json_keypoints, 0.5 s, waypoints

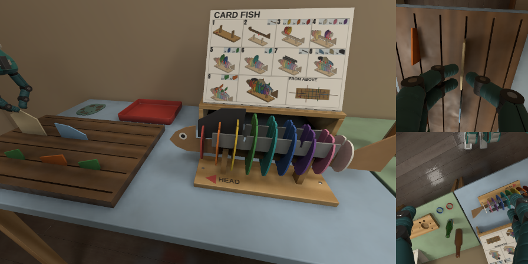R 316 -196 485, 0 0 -100, 0 100 0, 126, tips 0 -75 146, 12 74 147, -12 74 147. L 280 737 99, -6 -2 -100, 92 37 -6, 10, tips 0 14 146, 12 -13 147, -12 -13 147. Base. Head 32 32. Camera 184 47 284, 72 44 -53, 52 -85 0
{"right": {"points": [315.7, -195.7, 604.7, 316.2, -268.9, 484.8, 316.4, -122.8, 484.6], "thumb": [0.0, -74.9, 145.6], "index": [11.5, 73.6, 146.7], "middle": [-11.5, 73.6, 146.7]}, "left": {"points": [287.4, 739.7, 219.2, 294.0, 742.3, 98.5, 266.6, 731.2, 100.4], "thumb": [0.0, 13.8, 145.8], "index": [11.5, -12.9, 146.6], "middle": [-11.5, -12.9, 146.7]}, "base": [0.0, 0.0, 0.000], "head": [0.552, 0.560]}

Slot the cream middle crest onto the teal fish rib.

{"right": {"points": [316.0, -195.8, 604.5, 316.4, -269.0, 484.6, 316.6, -122.9, 484.4]}, "left": {"points": [285.9, 739.8, 198.0, 293.0, 741.5, 77.3, 265.7, 730.8, 79.1], "index": [11.5, -13.4, 146.7], "middle": [-11.5, -12.8, 146.7]}, "base": [0.1, 0.1, 0.000], "head": [0.550, 0.558]}
